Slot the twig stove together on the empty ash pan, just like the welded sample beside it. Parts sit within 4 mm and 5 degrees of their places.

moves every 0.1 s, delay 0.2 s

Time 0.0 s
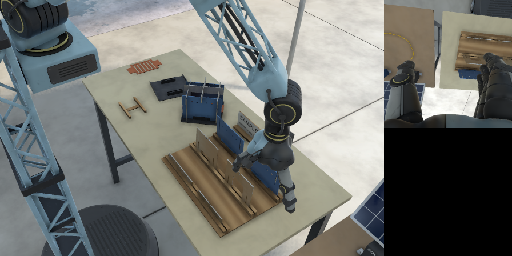C543 R556692402500600500444500583152t500408676i530590678m500590678r470590678e483535421

hold
R501503506500502500500t500503500i500497500m500497500r500497500
R504507516500504500500t500507500i500493500m500493500r500493500
R506511524500508500500t500510500i500490500m500490500r500490500
R507513528501514500500t500510499i500490499m500490499r500490499
R507514529501520501500t500509499i500490499m500490499r500490499
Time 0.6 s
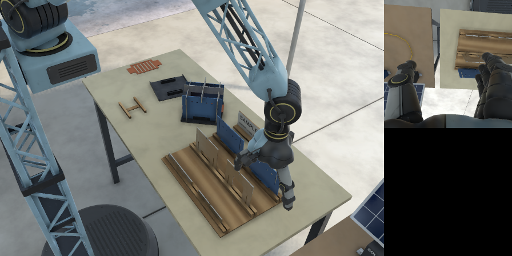C543 R557694407500600500447500585148t500413677i530584679m500584679r470584679e484536423

R506515529501522501500t500507500i500490500m500490500r500490500
R507514529501523500500t500507500i500490500m500490500r500490500
R507514529501523500500t500507500i500489500m500489500r500489500
R506513529501523500500t500507500i500489500m500489500r500489500
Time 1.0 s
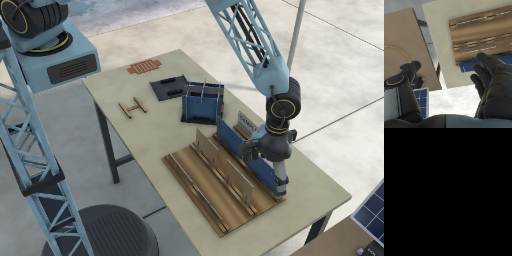C543 R560701419499600502474498597125t500423676i530571678m500571678r470571678e491539431

R506514529501523500500t500508499i500489500m500489500r500489500
R507514530501523500500t500508499i500489500m500489500r500489500
R507514529501523500500t500509500i500489500m500489500r500489500
R507514529501523499500t500509500i500489500m500489500r500489500
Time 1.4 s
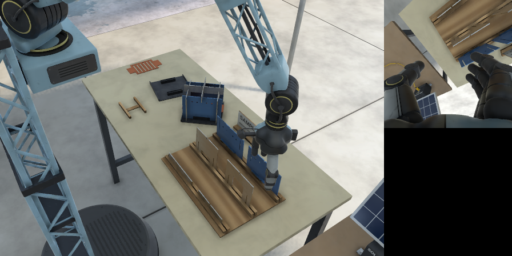C543 R563706431500600503509497600102t500432676i530558678m500558678r470558678e498541441

R506514529501523499500t500510500i500488500m500488500r500488500
R506514529501523500500t500511500i500488500m500488500r500488500
R506514529501523500500t500510500i500488500m500488500r500488500
R507514529501523499500t500510500i500488500m500488500r500488500
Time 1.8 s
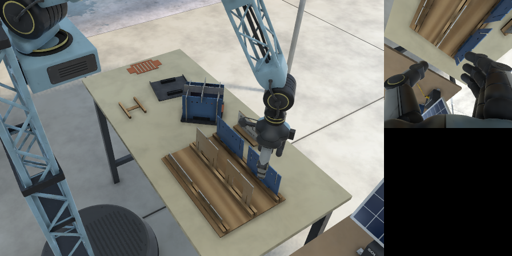C543 R566713443502600504543495590079t500442676i530544678m500544678r470544678e503545452

R506514528501523499500t500511500i500488500m500488500r500488500
R506514528501523499500t500511500i500489500m500489500r500489500
R507514529500521499500t500512500i500495500m500495500r500495500
R506516528500516499500t500512500i500495500m500495500r500495500
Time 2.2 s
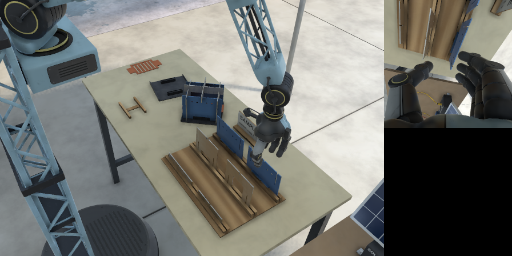C543 R568719455504600505571494570052t500454676i530530678m500530678r470530678e508549463

R506519526500510499500t500512500
R505522519500505499500t500512500
R502525511t500504499i500497500m500497500r500497500
R500519504t500510496i500493498m500493498r500493498
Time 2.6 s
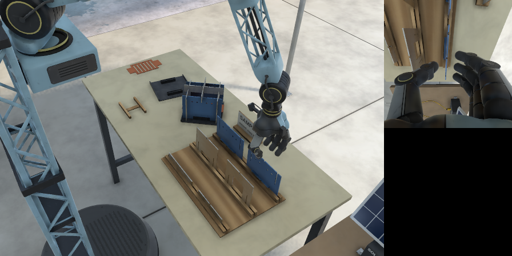C543 R571726467506600504584493553033t500467676i530524678m500524678r470524678e512555474

R500509501t500502500i500501500m500501500r500501500
Rt500503500i500499500m500499500r500499500
Rt500508498i500497499m500497499r500497499
Rt500500501i500501501m500501501r500501501
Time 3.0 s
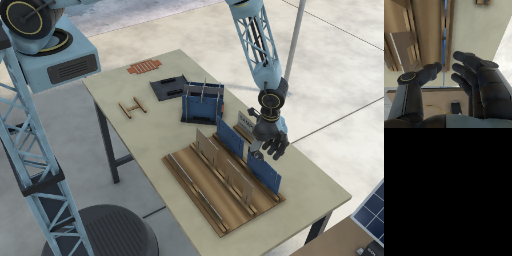C543 R572733469506600504585493553023t500474675i530521677m500521677r470521677e515561476

R500502498t500502502i500499501m500499501r500499501
R500506495501500500500t500501502i500497501m500497501r500497501
R501511495t500503501i500495500m500495500r500495500
R501513496t500505500i500494500m500494500r500494500e504512499
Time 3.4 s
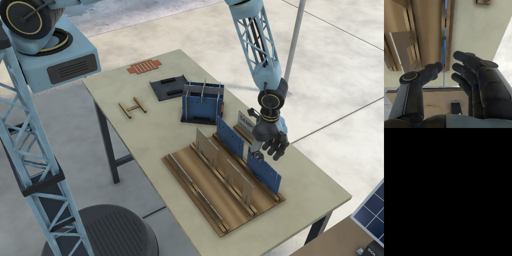C543 R572733468506600504584493553020t500477676i530520678m500520678r470520678e515561476

R500513499t500505500i500495500m500495500r500495500e504512502
R500513501t500506500i500495500m500495500r500495500e504512500
R499514500t500505500i500494500m500494500r500494500
R500513499t500505500i500494500m500494500r500494500
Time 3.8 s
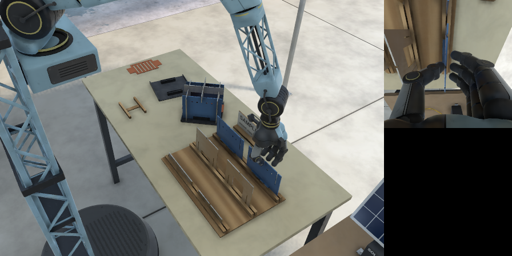C543 R572739467506600505584492553008t500482676i530514678m500514678r470514678e516566474

R500509500t500505500
R500504501t500502499i500498499m500499499r500499499
Rt500512494i500494497m500494497r500494497
Rt500521489i500489495m500489495r500489495
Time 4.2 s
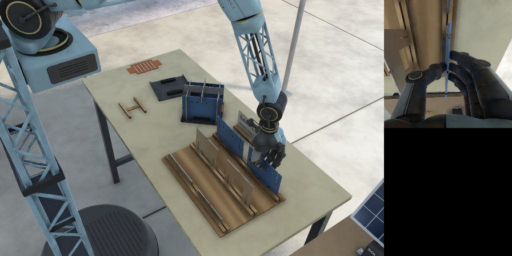C543 R572743467506600504584492553000t500486677i530509679m500509679r470509679e517571474

Rt500525487i500486494m500486494r500486494
Rt500524487
Ri500486494
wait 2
R500491500
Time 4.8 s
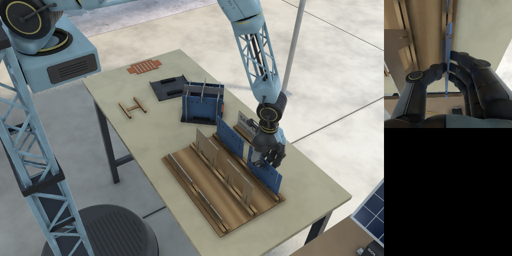C543 R572744467506600505584492553000t500488675i530508678m500508678r470508678e517571474

R499481500
R500467500
R498455501500499500500
R498445504500497500500
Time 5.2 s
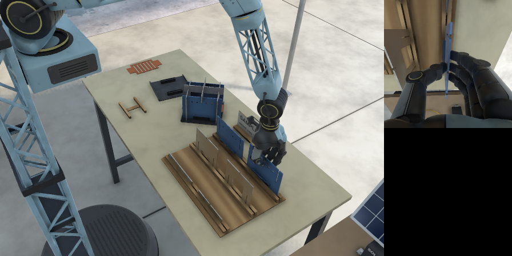C543 R572739467506600505584492553000t500488675i530508678m500508678r470508678e517568474

R496441508500495500500
R492441513499493501500
R488443519499490501500
R481452530500488500500
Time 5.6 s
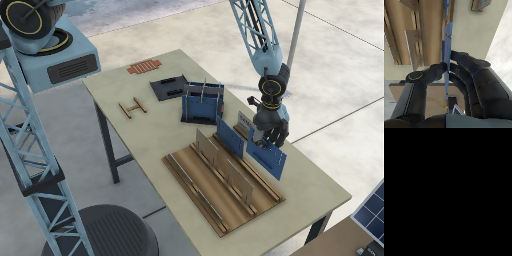C543 R571717469507600505581491557000t500488675i530508678m500508678r470508678e510550475

R476462539500488500500
R471476546499488500500
R470485549499487500500
R468491551500487501500e486484529
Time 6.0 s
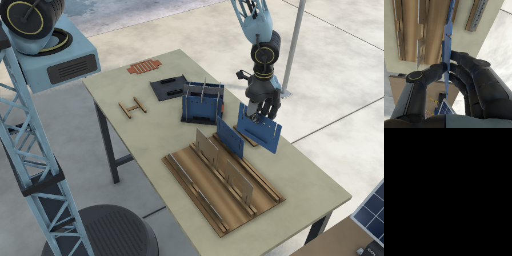C543 R562698483507600505571491570000t500488675i530508678m500508678r470508678e499532482

R468492550500487500500
R467494551500487500500
R467495552500488500500
R468496551500488500500
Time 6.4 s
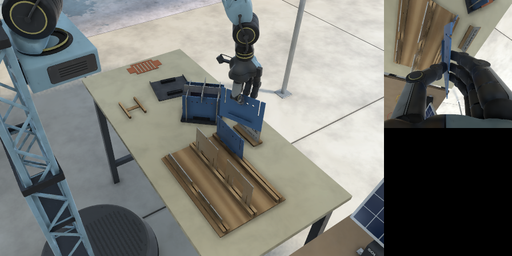C543 R549695504507600506556491583000t500488675i530508678m500508678r470508678e493524494

R468497551500487500500
R467498551500487500500
R467497551500487500500
R468497551500488500500
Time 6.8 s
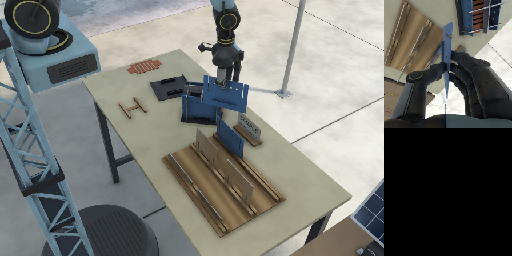C543 R535694526506600507539491592000t500488675i530508678m500508678r470508678e487520506

R468498551500488500500
R468499551501487500500
R467499550501487500500
R467499550500487499500
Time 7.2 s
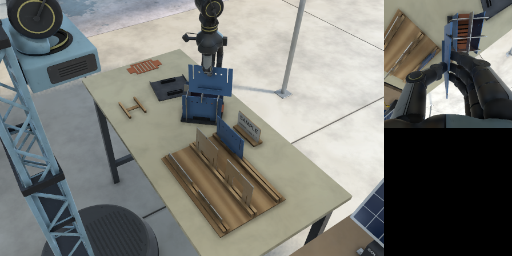C543 R521694548505600508522491597000t500488675i530508678m500508678r470508678e480518520

R468500551500488499500
R468501552501488499500
R468502551501487500500
R468503549500487500500e477506536
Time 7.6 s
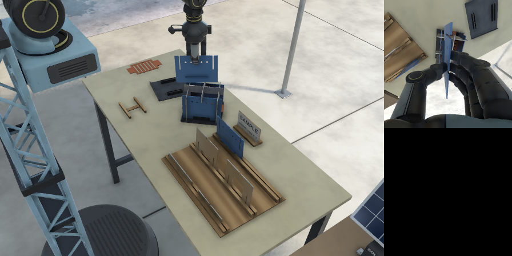C543 R507695570504600509503491600000t500488675i530508678m500508678r470508678e473518534

R468504550500487499500e476508536
R468507551501487499500e479511533
R469512548501488499500t500523488i500486493r500486493e484516532
R473524542501489499500e491524533
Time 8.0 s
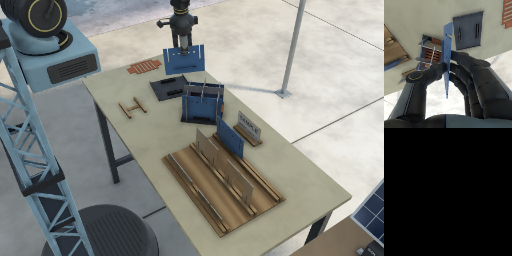C543 R493697592503599510484491598000t500488675i530508678m500508678r470508678e464521548

R477536535501489500500e498534534
R483548526501491500500e505542533
R490553517501494499500e510546529
R494551508501497499500
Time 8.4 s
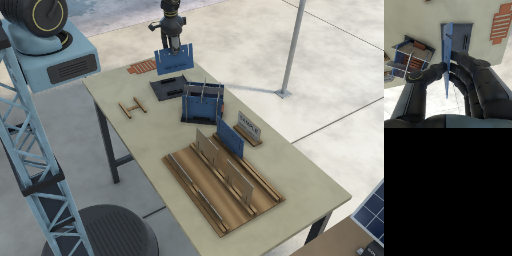C543 R483710609502599511468490594000t500488675i530508678m500508678r470508678e459531563

R497545503501498500500
R499534500
R501523499
R501510499
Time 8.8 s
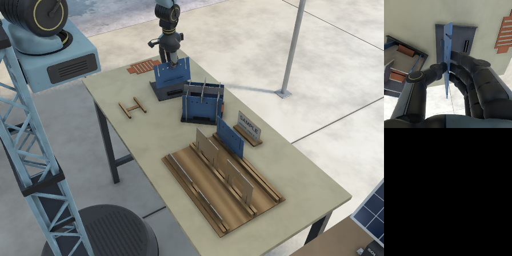C543 R480731613501599511463490592000t500488675i530508678m500508678r470508678e463550574

hold
hold
R500498499
hold
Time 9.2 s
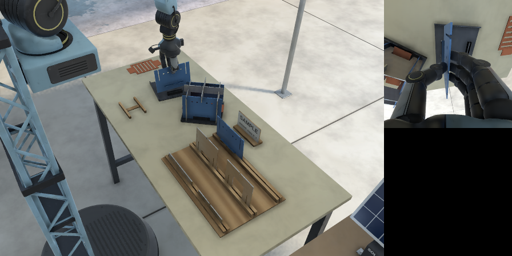C543 R480736613502599512463490592000t500488675i530508678m500508678r470508678e466556576

R501499499
R502501498
R502502497501501500500
R502503497
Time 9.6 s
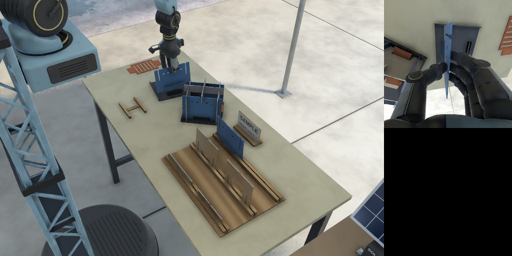C543 R480736613502599512463490592000t500488675i530508678m500508678r470508678e466556576

R502503496
R501503497
R500503499
R500504499501500500500
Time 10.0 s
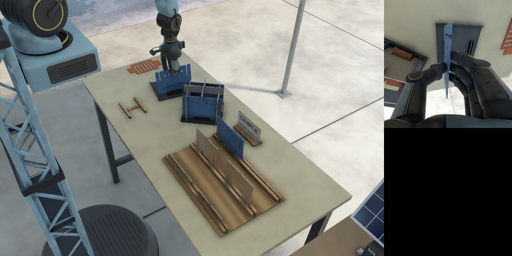C543 R481738611502599512464489593000t500488675i530508678m500508678r470508678e468558575

R500504499
R499506497501500500500
R500498500500500500500
R499497500
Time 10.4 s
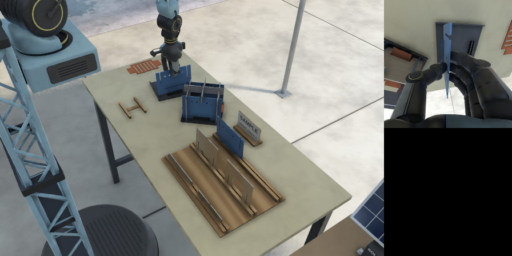C543 R482739611502599514464488592000t500488675i530507677m500508678r470508678e469559574

hold
hold
hold
hold
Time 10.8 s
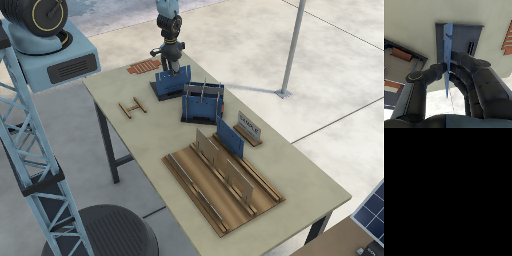C543 R481740611501599513464488592000t500488675i530508678m500508678r470508678e469559574

R500496500
R500494500
R500492499
R500493499
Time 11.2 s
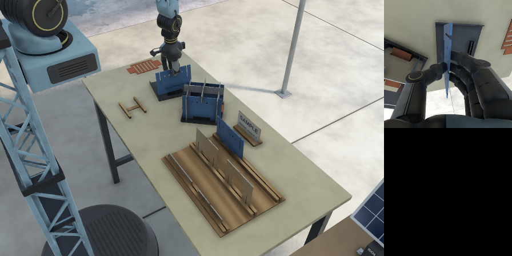C543 R482739611502599513464488592000t500488675i530508678m500508678r470508678e469559574

hold
hold
R500498500
Rt500522489m500486493r500485492
hold
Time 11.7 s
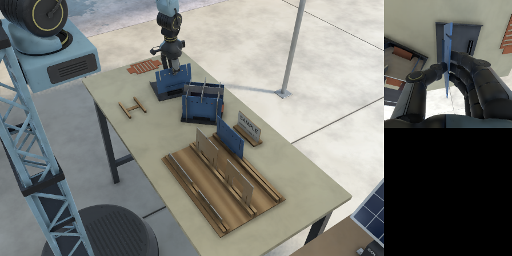C543 R482737611502599513464488592000t500488675i530508678m500508678r470508678e469557574

R499500499500500499500
R499503499501500499500
R498504499
R499504499
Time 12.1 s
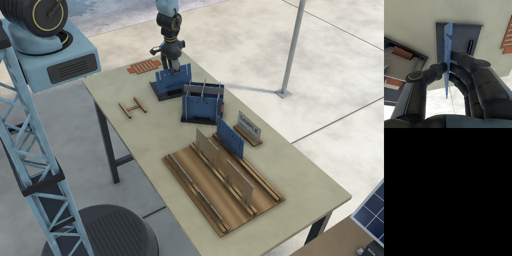C543 R482738611502599513464488592000t500488675i530508678m500508678r470508678e468557574

R500504499
R500504499501500500500
R499503498
R498501497501500500500
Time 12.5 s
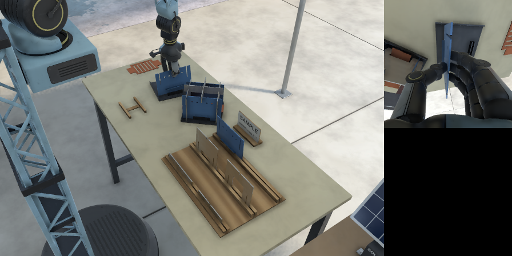C543 R481740611502599514464488592000t500488675i530508678m500508678r470508678e469560575

R499501498501500501500
R502502498501500503500
R505503499501500504500
R505503499501500504500
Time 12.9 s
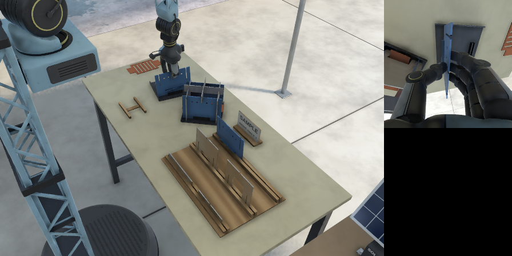C543 R481742611501599516464486592000t500488675i530508678m500508678r470508678e471561574

R504502500500500503500
R502501501500500502500
R502501500
hold
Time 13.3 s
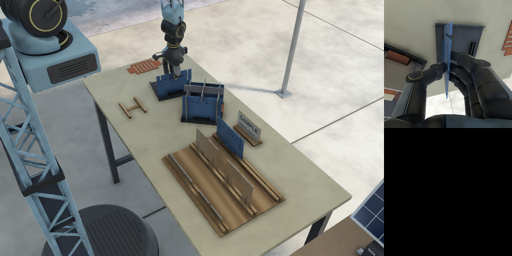C543 R483744611496599516465484592000t500488675i530508678m500508678r470508678e478564569

R500499499
hold
hold
R500500500t500513495i500492497m500492497r500492497
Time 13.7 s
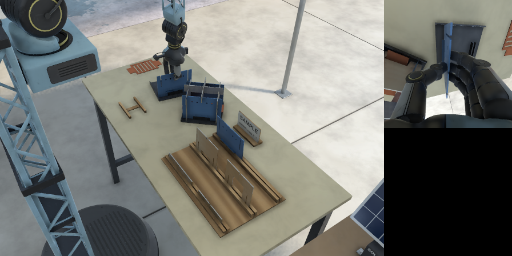C543 R483744611496599516465483592000t500488675i530508678m500508678r470508678e479565568

Rt500501500i500499500m500499500r500499500
R500499500t500499500i500501500m500501500r500501500
hold
Rt500500499i500501499m500501499r500501499
Rt500499499
R500499499t500496500i500504500m500504500r500504500
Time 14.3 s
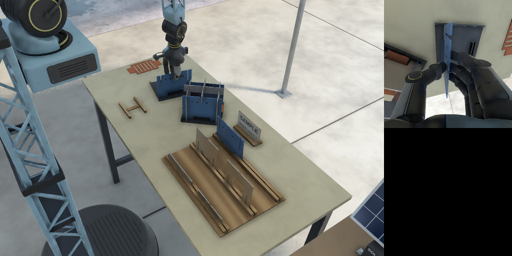C543 R483744611496599516465483592001t500485676i530510678m500510678r470510678e479565568

R500497499t500491500i500510500m500510500r500509500
R500489500t500488500i500512500m500512500r500512500
R500479499t500492500
R504464493500502500500t500497500
R510456483499504500500
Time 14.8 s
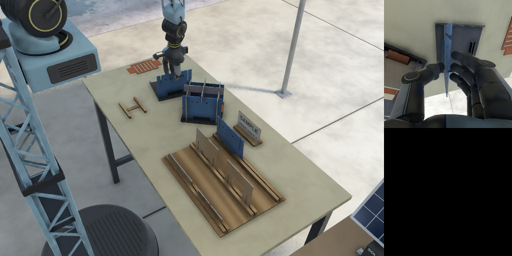C543 R483742611496599516465483592016t500478675i530518678m500518678r470518678e479563568

R520459468499510500500
R528470454499517501500i500501500
R533479447498522501500
R535484445498524501500
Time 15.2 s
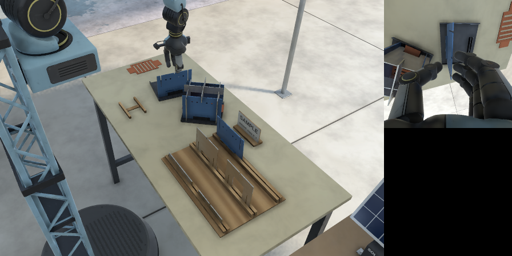C543 R487726603498599516472484595024t500475675i530522678m500523678r470523678e478547560

R533488445498525501500
R533491444498525501500
R535494444498525500500
R535497444498525501500
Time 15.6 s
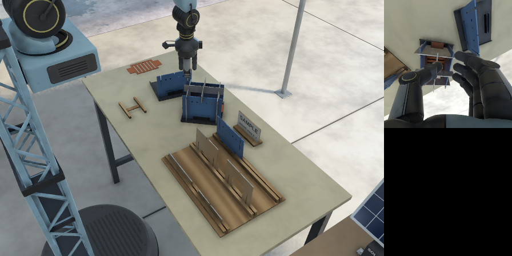C543 R501718581502599514506486599024t500475675i530523678m500523678r470523678e484539544

R534500444498525501500
R535502444498525501500
R535504444498525501500
R535506444498525501500
